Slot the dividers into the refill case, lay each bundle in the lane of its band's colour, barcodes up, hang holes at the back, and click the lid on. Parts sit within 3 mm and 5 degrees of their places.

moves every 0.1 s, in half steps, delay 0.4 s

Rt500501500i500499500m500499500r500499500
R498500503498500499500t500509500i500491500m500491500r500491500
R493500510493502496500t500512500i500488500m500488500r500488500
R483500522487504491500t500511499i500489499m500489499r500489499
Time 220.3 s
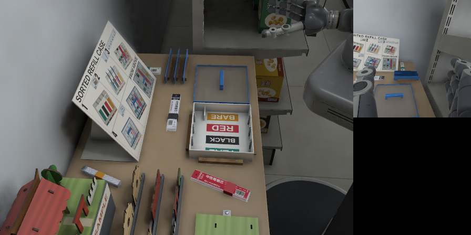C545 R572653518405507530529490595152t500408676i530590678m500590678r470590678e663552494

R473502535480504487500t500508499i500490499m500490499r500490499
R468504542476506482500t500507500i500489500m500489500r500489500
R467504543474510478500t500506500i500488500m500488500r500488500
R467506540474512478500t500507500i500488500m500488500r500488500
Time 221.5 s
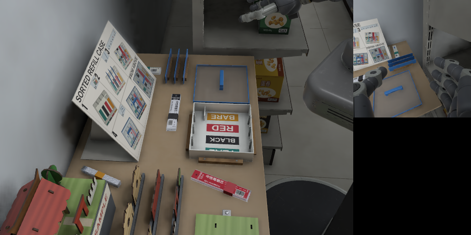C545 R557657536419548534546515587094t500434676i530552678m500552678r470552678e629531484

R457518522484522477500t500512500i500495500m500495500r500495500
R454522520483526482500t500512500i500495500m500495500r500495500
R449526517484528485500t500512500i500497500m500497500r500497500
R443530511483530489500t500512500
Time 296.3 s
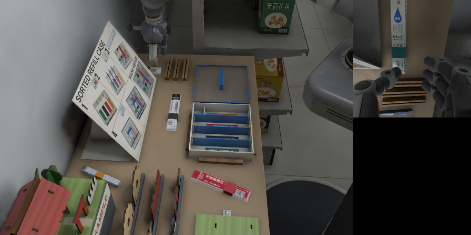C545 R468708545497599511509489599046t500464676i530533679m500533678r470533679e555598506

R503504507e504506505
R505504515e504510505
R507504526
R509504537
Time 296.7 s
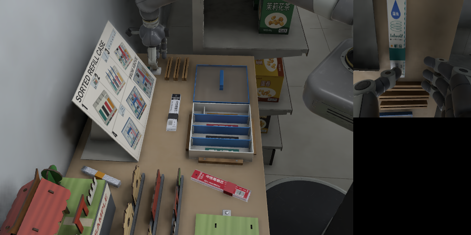C545 R468712546501600508509492599045t500465676i530533679m500533678r470533679e553608505

R509504537
R506504528
R504498517503502499500
R501488506
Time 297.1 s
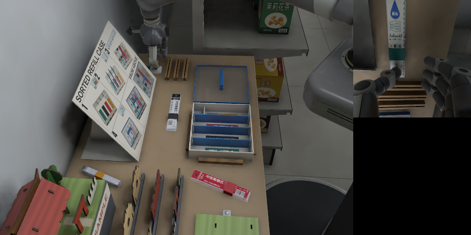C545 R469712549501600507509493599046t500464676i530533679m500533678r470533679e553610506

R497480493500500500500
R490480482494500501500e502498501
R487490472490500501500e497512498
R485500469490500501500
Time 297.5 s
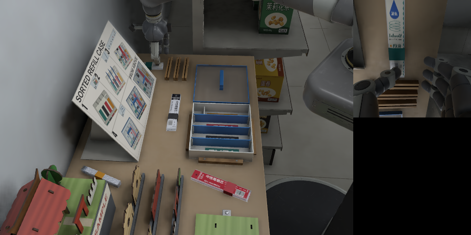C545 R470712555501600508510492599046t500464676i530533679m500533678r470533679e553614506

R487500472492500502500
R494500484
hold
R498502499498500499500
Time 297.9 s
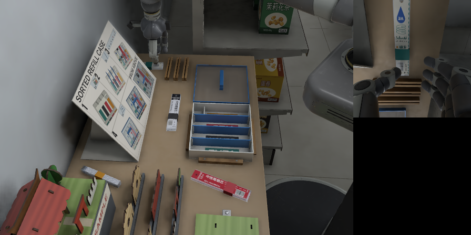C545 R469709551500600504510496599046t500464676i530533679m500533678r470533679e553613506

hold
hold
hold
R503504499500498500500
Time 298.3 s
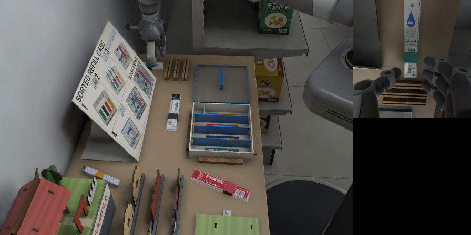C545 R467709547500600500510500600046t500464676i530533679m500533678r470533679e553614505

R502510497
R502518497500498500500
R502522497
R501524498
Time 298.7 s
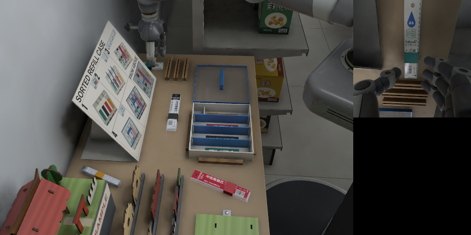C545 R467709547500600500510500600046t500464676i530533679m500533678r470533679e552615505

R500522500
R500518500
R500510500
hold
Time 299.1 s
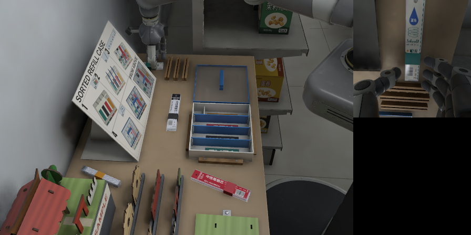C545 R467714546500600500508500600046t500464676i530533679m500533678r470533679e552616505

R500502500i500501500
hold
hold
Rt500505500i500495500m500494500r500494500
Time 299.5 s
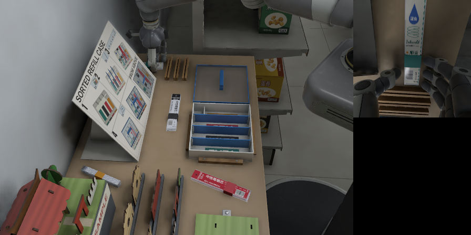C545 R467717546500600500508500600046t500464676i530533678m500533678r470533678e551619504

hold
Ri500494500
Rt500505500i500494500m500494500r500494500
Rt500504500i500495500m500495500r500494500
Rt500504500i500495500m500495500r500494500
Rt500499500i500494500m500494500r500499500
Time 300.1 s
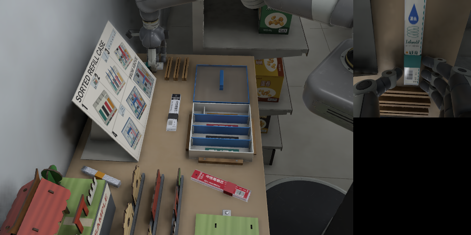C545 R467717546500600500508500600038t500468676i530529678m500529678r470529678e551619504

Rt500508498i500496499m500496499r500496499
Rt500516494i500493497m500493497r500492497
Rt500524491i500491496m500490496r500488496
R500496500500498500500i500490496
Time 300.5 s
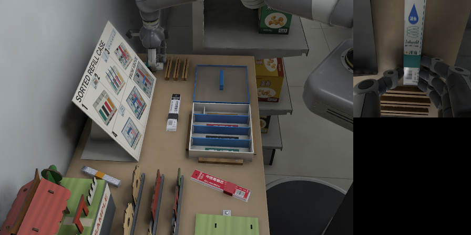C545 R467717546500600500508500600031t500470676i530525679m500524679r470524679e551619504

R500486500i500489496m500489496
R508472498501500503500r500488496
R523460491502500504500e553444544
R535456487506500506500e563430550
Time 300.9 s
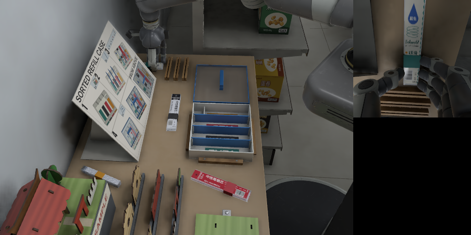C545 R467717546500600500508500600028t500472675i530523678m500523678r470523678e551619504

R544466483506500506500
R552476479506500506500
R553482477507500507500
R556480476506500509500
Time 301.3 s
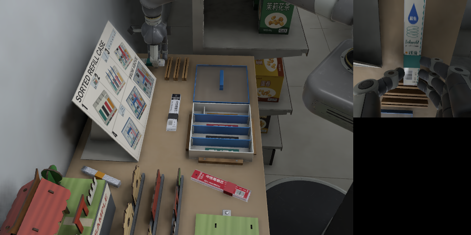C545 R470710545498600502507498600028t500472675i530523678m500523678r470523678e557612509

R567482470508500510500
R577482466510500511500
R580480461511500512500
R584480454513500513500
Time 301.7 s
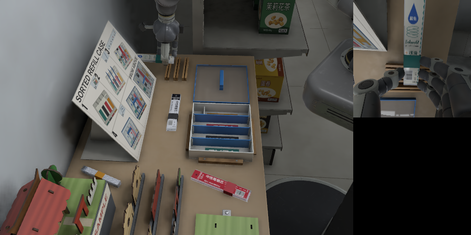C545 R481705541492599508508492599028t500472675i530523678m500523678r470523678e572595517

R589482450513500513500e562416478
R587482447512500515500e557426475
R584486444512500515500e564450486
R580486435509500515500e579480503
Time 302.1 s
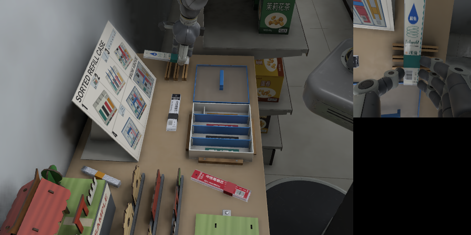C545 R497701533483597517509484598028t500472675i530523678m500523678r470523678e587578518

R582484424507500514500e584492507
R579480415502500508500e563482495
R569480404492500495500e528460475
R554484406482498484500
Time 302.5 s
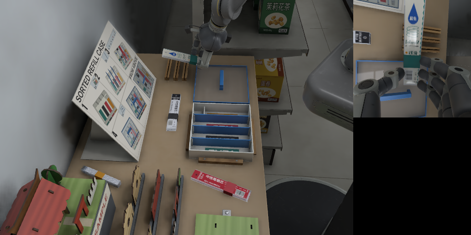C545 R516697522472592527512476596028t500472675i530523678m500523678r470523678e601562514

R537490414477498476500
R526490419477500473500e456456457
R515490414477500469500e456482479
R509492408478500467500e455514507
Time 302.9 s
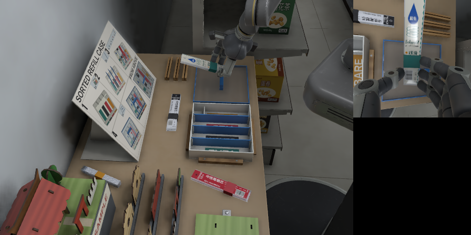C545 R533692502470592525512478597028t500472675i530523678m500523678r470523678e614557512

R504494398481500466500e440526511
R499496387484500466500e413524498
R491496378488500466500e392522483
R486498374492500471500e383522472
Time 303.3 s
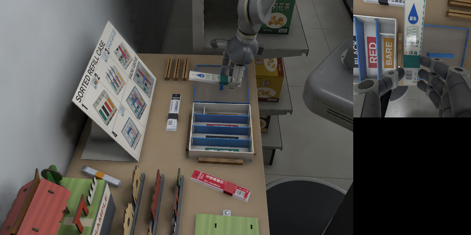C545 R539690483489599510509491599028t500472675i530523678m500523678r470523678e607547504

R484500378495500475500e384524463
R483502387497500479500e391528458
R484504399498500482500
R486506419497500486500
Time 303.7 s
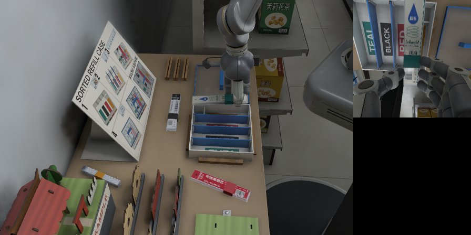C545 R539689459512599501509498600028t500472675i530523678m500523678r470523678e590551503

R490506439498500492500
R494504461499500494500
R495502478
R498500492498500499500
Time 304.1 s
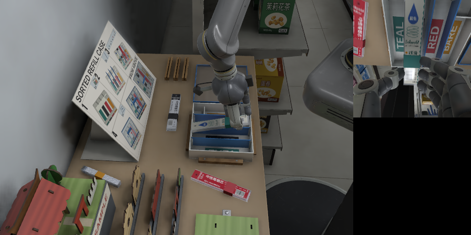C545 R537690435527596499509498600028t500472675i530523678m500523678r470523678e566556493

hold
hold
hold
R499508502
